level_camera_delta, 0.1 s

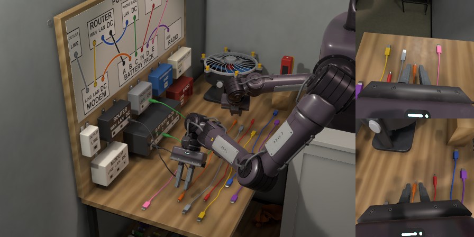R 232 1030 1806, 12 82 56, 98 0 -20, 21. L 5 1029 1325, -25 82 -52, -90 0 43, 21. Base. Camera 1085, 0 50 86, 100 1 0

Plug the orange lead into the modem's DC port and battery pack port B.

R497500501500517500500 L500500500 B500500500
